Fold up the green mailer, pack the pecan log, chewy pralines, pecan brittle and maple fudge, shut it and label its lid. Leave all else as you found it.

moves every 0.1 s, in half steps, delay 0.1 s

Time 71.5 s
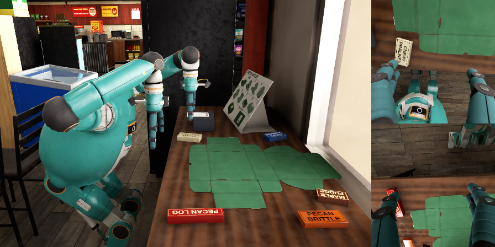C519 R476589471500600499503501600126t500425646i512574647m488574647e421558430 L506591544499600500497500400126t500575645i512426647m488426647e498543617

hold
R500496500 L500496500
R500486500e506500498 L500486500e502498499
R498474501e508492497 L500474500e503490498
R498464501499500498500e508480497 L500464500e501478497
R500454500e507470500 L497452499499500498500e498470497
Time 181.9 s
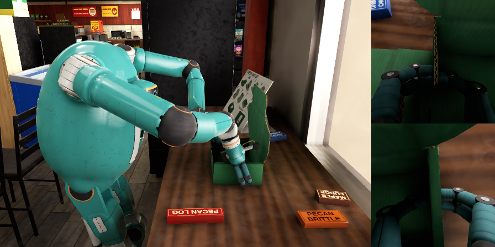C519 R553631474538593505497507400013t500486627i512516628m488517629e497559406 L554632531572570500500500400000t500509628i512493630m488494630e508554596

R502500499514500500500t500508496i500492497m500491497
R502500499514498500500t500509495i500492497m500490496 Lt500483488i500516490m500517490
R502500499504500499500t500510494i500491497m500490496 L498526504500504507500t500491495i500508496m500508496
R503502501486500497500t500511494m500489496 L498518504500504522500t500501500i500501500m500501500
R504500502473500496500t500511494i500491497m500489496 L498510504501504531500t500502500i500499500m500499500
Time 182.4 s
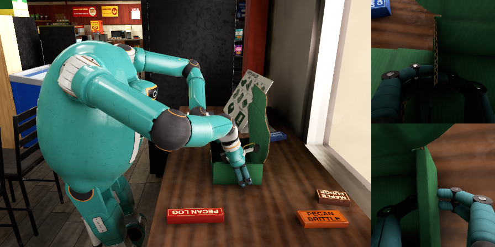C519 R552631473538592512497515401008t500488627i512513628m488514628e494559402 L554632531569573499500500400000t500509628i512493630m488494630e508553596

R501500504469500494500t500510495i500491497m500490496 L499502503502504535500t500503500i500497500m500497500
R499500503477502494500t500510494i500490495m500489495 L498496501501504526500t500503500i500495500m500495500
Rt500511493i500489494m500488494 Lt500506501i500492500m500491500
R499504498497500499500t500511494i500489494m500489495 Lt500504501
Li500496501m500495501
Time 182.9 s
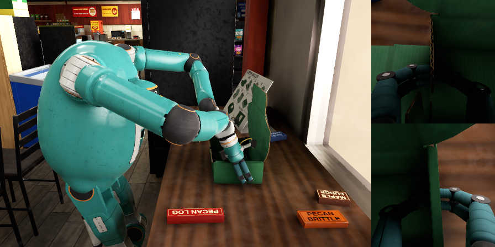C519 R553630473542591496497497400005t500490627i512512629m488512629e499558408 L554632531552585499497500400010t500515628i512487630m488488630e509546596

Lt500501501
hold
hold
R494506499 L497506499
R494508499 L496506501
Rt500512493i500488493m500489494
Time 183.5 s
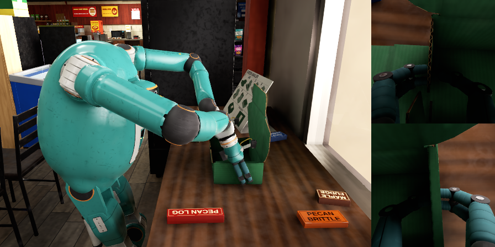C519 R553630473542591496497497400004t500490628i512512630m488512629e498559408 L554632531553585499497500400015t500517629i512484631m488485631e509546596

Rt500513492i500486492m500487493
Rt500515489i500485490m500486491
Rt500516489m500485491
R500506500499500491500t500513492i500487492m500488493
R500510500499498477500t500509495i500490494m500491495
R500514500499498467500t500507497i500492495m500493497
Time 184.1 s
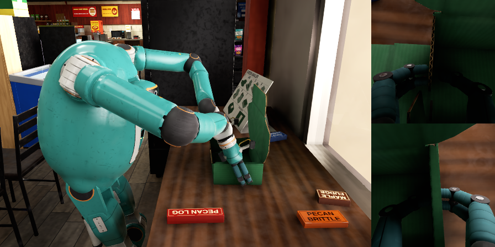C519 R553631473547588496497497400004t500490628i512512630m488512629e498559408 L553632531553585499497500400015t500517630i512484631m488485631e509546596

R500518500498498465500t500505498i500493496m500494498
R501524497499498474500t500505497i500495497m500496499
R501532497t500504497i500496498
R501536494
R502538492501498487500t500503498i500496498m500496499 Lm500499500
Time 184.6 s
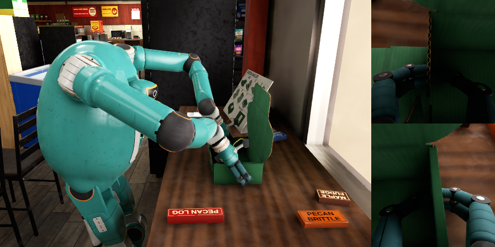C519 R554630474559580496497497400005t500491628i512513631m488513630e496562407 L553632531552585499497500400015t500517630i512484631m488485630e509546596

Rt500502499
R502536492501498487500m500496499
hold
Lm500499501
hold
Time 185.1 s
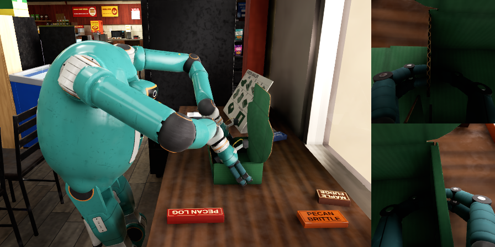C519 R554631474560580493495495400006t500492628i512514630m488514630e497563408 L553633531552585499497500400015t500517630i512484631m488485630e509546596

Lm500498502
Ri500495499 Lt500502500i500498500m500496502
R501532490 L503486498501500502500t500510500i500490500m500486502
R501534490 L503468498t500512501i500488500m500482501
R502534489i500495498 L502450499501498504500t500510501m500482501
R502528492t500501499 L498440497499500510500m500488500
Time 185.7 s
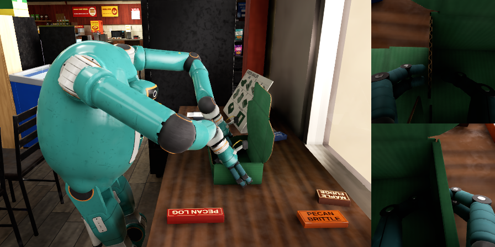C519 R554632474561579493495495400006t500491628i512514631m488514630e496565408 L553629531551586499497501400030t500524630i512477631m488476631e509544597

R503530493m500496499 L493436497499500513500t500502500m500499500e499444506
R504534495 L488438496499500513500t500500499m500505500
R504534495 L483452504499500520500
R504536495 L477474516497500531500
L477486527495502535500
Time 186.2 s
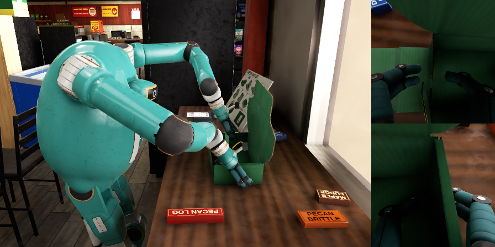C519 R554632473562578496497497400006t500490627i512514630m488513629e495565407 L549614531541591498497500400041t500529630i512472631m488470631e508531599

L480492538493502536500
L486496548491502537500
L492500553491502537500
L500506565494502531500
L506510578497502521500
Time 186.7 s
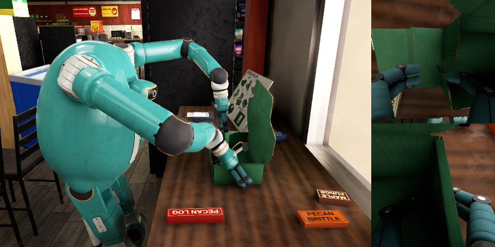C519 R554633473562578496497497400006t500490627i512513630m488513628e495565407 L542611542509599492497492400040t500529629i512472631m488471631e503529609

L511524589498500511500
L516536595t500502500i500498500m500499500
L514550582501500502500t500503500i500497500m500498500
R502536496 L511560560e487520516
L506568537e496524505
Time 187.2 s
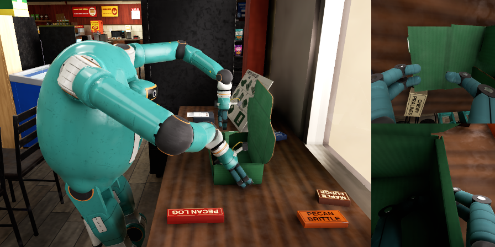C519 R554633473562578496497497400006t500490627i512513630m488513628e495565407 L544618564499599489498489401042t500530629i512471631m488471631e496533620

L505568518
L503550505
hold
hold
hold
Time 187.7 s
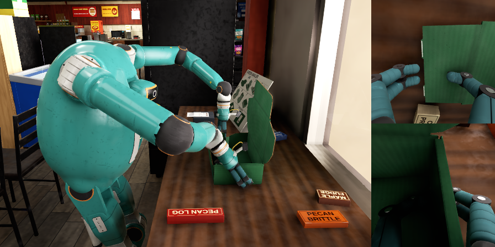C519 R554633473562578495497496400006t500490627i512513630m488513628e496565408 L545631570499599490498490401045t500532629i512469631m488470631e496539620

L504502499
R504534495503498498500
R502526496503500505500
R502516496505500514500
R501506497503498519500
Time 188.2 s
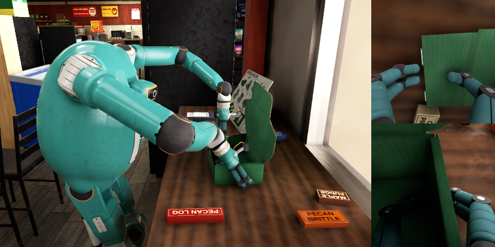C519 R554633473559580495497496400006t500490628i512513630m488513628e496564408 L545631570499599490498490401045t500532629i512469631m488470631e496539620

R501500497505498521500
R502502499507500522500
R500504500510500522500
R498506501510500522500t500502500i500497499m500495498
R498508501509500520500
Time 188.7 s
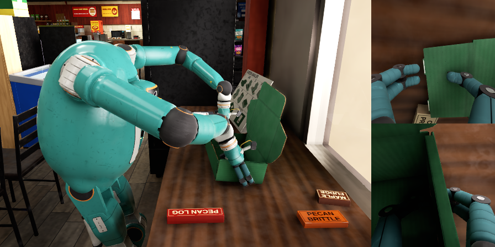C519 R554632473546589498498499400006t500490628i512513630m488514630e497560407 L545631570500599490498490401045t500532629i512469631m488470631e496538620

hold
hold
Rt500501500m500494497
hold
R494512502502500506500 Lt500501501
R487508499498508501500
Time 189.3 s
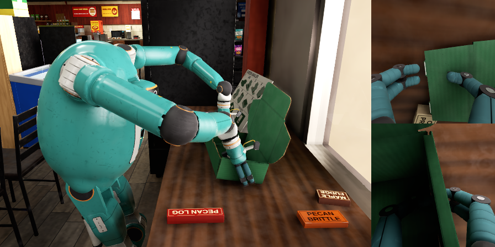C519 R554631473541591500497501400006t500491628i512513630m488514630e498558407 L545631570499599490498490401045t500532629i512469631m488470631e496539620

R482508498497514495500m500493496
R482510498494514492500
R484512498492512488500 Lt500500499
R491514501489508488500
R494516502491504490500
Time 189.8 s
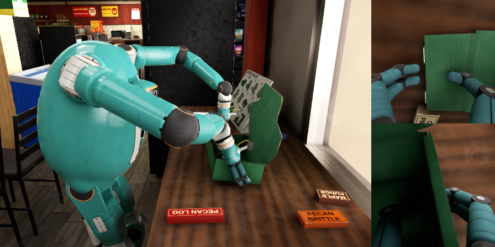C519 R552632472547588491488497401006t500490628i512513630m488514630e498561409 L545631570499599490498490401046t500533630i512469631m488470631e496539620

R497514502494502492500
R497514499
R497512499498500501500
R497512499
hold
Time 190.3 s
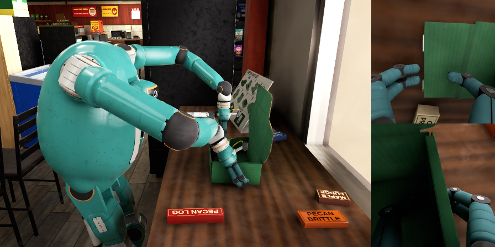C519 R551633473554583486485493401006t500490628i512513630m488513630e498563411 L545631570499599490498490401046t500533629i512469631m488470631e496539620

Ri500498500
R497514499
R497518499
R497524499
R497528499
R497530499i500497498m500496500
hold
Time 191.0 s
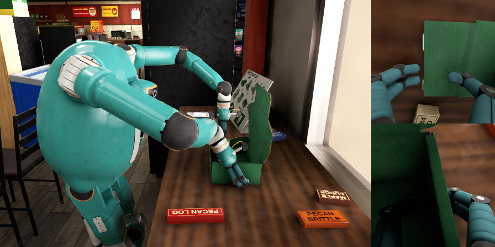C519 R551633473555582486486493401007t500490627i512513631m488514629e498564411 L545631570499599490498490401046t500533629i512469631m488470631e496539619

hold
hold
hold
L499510498
R497530499 L496520498499502498500
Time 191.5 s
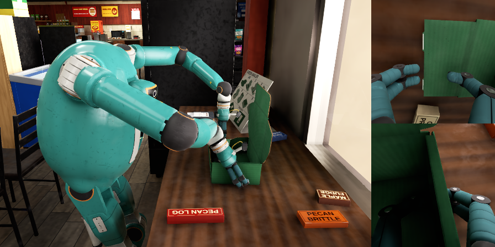C519 R552633473555582486486493401007t500490627i512513630m488514628e498564411 L545632570499599490498490401046t500533629i512469631m488470631e496539619

L498520497
L503512493
L505508489m500499500
L503508486
L502506484
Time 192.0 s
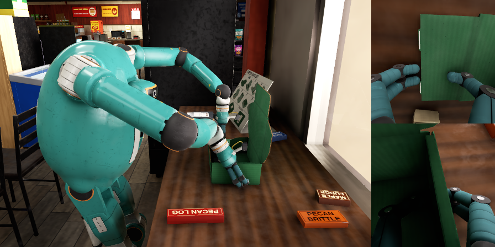C519 R552633473556582486486493401007t500490627i512513630m488514628e498564411 L544635568500599490497490401046t500532629i512469630m488469630e496541619

L502506484t500500501i500499501
L501506487
hold
R496530501 Lm500502501
Li500502501m500503501
L502506492i500503501
L502500492m500504501
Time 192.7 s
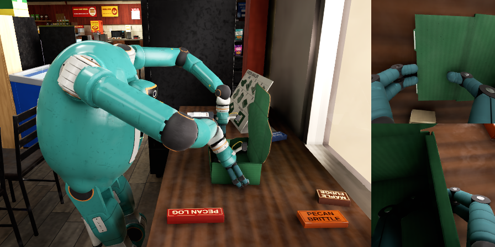C519 R552633473556582486485493401007t500490627i512513630m488514628e498564411 L544635567500600490497490401048t500532630i512467630m488466630e497541618

L501490490496500501500i500504501m500505501
L501480490493500500500t500499500i500504499m500505499
L503472491493500500500t500498499i500505498
L504466485491500501500t500498500
L504462481490500499500
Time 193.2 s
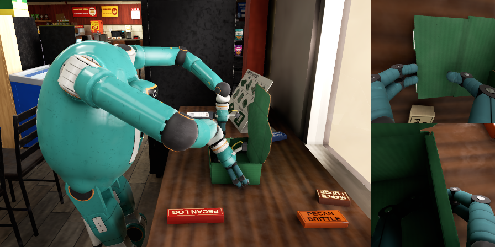C519 R552633473556582486486493401006t500490627i512513630m488514628e498564411 L543631566500599487497487401048t500531630i512467631m488466631e496539620

L503458472488500501500t500501500i500503499m500503499
R496532501 L502460467488500501500i500504499m500504499
L502468467489502502500i500505499m500505499
L502480474491502501500t500501500i500507499m500507499
L503506505491500501500m500508499
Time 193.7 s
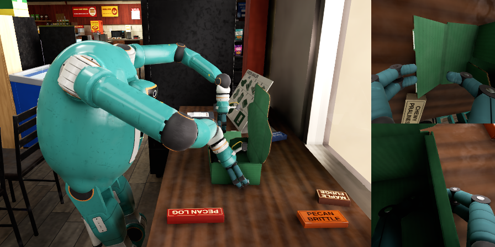C519 R552633472556582486486493401006t500490627i512513630m488514628e498564411 L543620562500598480497480402049t500531629i512465631m488465631e494535621

R496532501 L505530535491500501500i500508499m500508499
L504550545493500500500
L505556535m500504499
L503550519i500499500m500502499e500518500
L503536505i500497501m500498500
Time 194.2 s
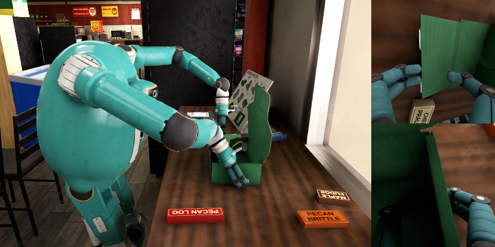C519 R552633473556582486486493401006t500490627i512513630m488514628e498564411 L544628568500597474497474403042t500532629i512473630m488472630e491540625

L503518493m500496501
L503508486t500498500i500500501m500499501
L504502481i500501500
L503500476t500495500i500504500m500504500
L502492477497500502500t500494499i500504499m500504499
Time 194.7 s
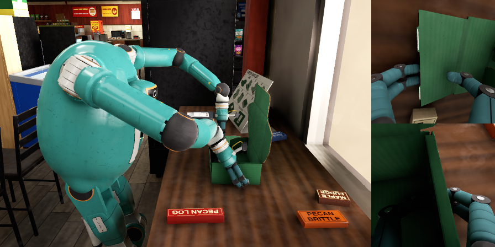C519 R552633473556582486485493401007t500490627i512513630m488514628e498564411 L544633567500597474497474403043t500531629i512471631m488471631e492542623

L501486480492500503500t500488496i500509497m500509497
L504482488491500501500t500483492i500514494m500513494
L504484495490500499500t500484492i500514494m500513494
L503484498490500499500t500491496i500509496m500509496
L502486499491500501500t500498500i500504499m500503499
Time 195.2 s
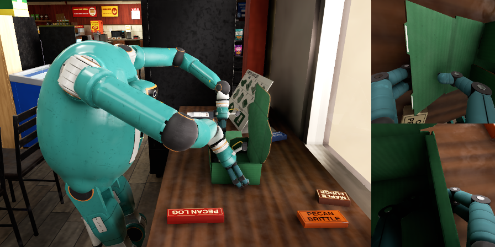C519 R552633473556582486485493401007t500490627i512513630m488514628e498564411 L544629562499595468497468405012t500513623i512484626m488484626e492541624

L502488499493500500500t500500502
L503492501494500502500t500498500i500502499m500502500
L503494501494500502500t500489496i500511497m500511498
L504494502t500488495i500512497m500512498
L502492503t500490496
